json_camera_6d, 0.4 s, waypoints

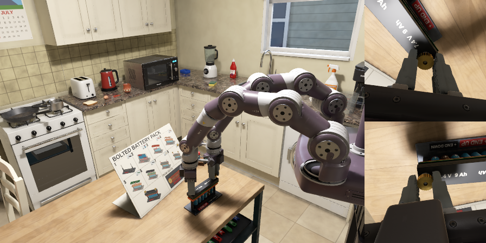R 149 248 1213, 6 92 40, -66 34 -67, 25. L 40 295 1118, 6 91 40, -4 40 -91, 27. Base. Camera 831, -5 -92 -40
{"right": {"position": [0.149, 0.248, 1.213], "rotation": [0.745, 0.221, -0.630, -0.664, 0.336, -0.667], "gripper": 0.025}, "left": {"position": [0.040, 0.295, 1.118], "rotation": [0.998, -0.039, -0.058, -0.038, 0.402, -0.915], "gripper": 0.027}, "base": [0.000, 0.000, 0.000]}

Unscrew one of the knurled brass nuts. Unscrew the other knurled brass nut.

{"right": {"position": [0.149, 0.248, 1.212], "rotation": [-0.054, 0.405, -0.913, -0.996, 0.038, 0.076], "gripper": 0.040}, "left": {"position": [0.040, 0.295, 1.118], "rotation": [0.583, 0.289, -0.760, -0.811, 0.277, -0.516], "gripper": 0.035}, "base": [0.000, 0.000, 0.000]}
